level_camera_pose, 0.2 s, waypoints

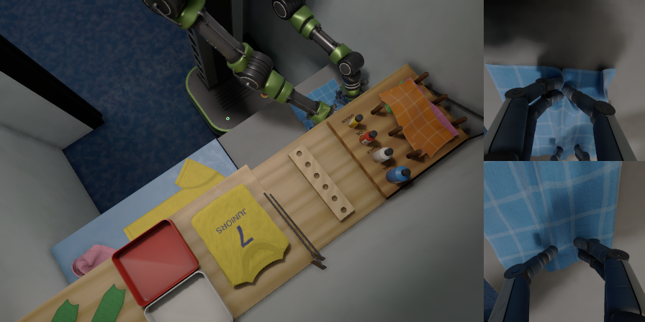R 301 1379 440, 0 100 0, 43 0 -90, 27, tips 0 -19 146, 12 22 147, -12 28 147. L 443 1380 535, 0 100 1, 44 1 -90, 0, tips 0 5 144, 12 -11 142, -12 -7 146. Base. Camera 1376, 0 98 19, 100 0 0
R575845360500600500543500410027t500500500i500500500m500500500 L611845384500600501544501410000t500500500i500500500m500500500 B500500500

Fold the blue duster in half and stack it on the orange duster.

R575846360500600499543499410010t500510499i500499500m500498500 L610846384499600501544501410000t500482489i500501499m500520492
